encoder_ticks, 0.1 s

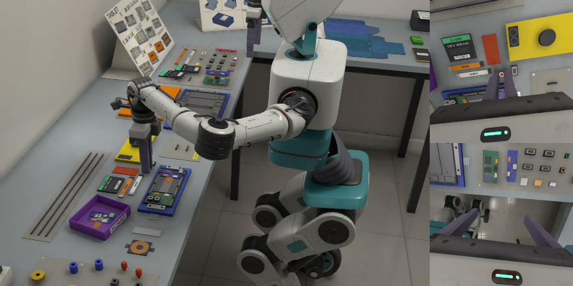R joints 158 79 -120 122 -59 115 -134, 285 -360 964, 0 0 -100, 0 -100 0, 128. L joints 112 61 -105 100 101 -93 41, 456 338 835, 0 0 -100, 6 -100 0, 12. Torso joints 196. Base. Camera -58 1503 1726, 21 -82 -54, -96 -26 2
3843,2947,687,3433,1377,3354,528,128,3321,2745,852,3182,3196,994,2512,12,196,0,0,2048

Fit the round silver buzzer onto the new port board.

3843,2947,687,3433,1376,3355,528,128,3334,2744,862,3180,3205,974,2512,11,196,0,0,2048
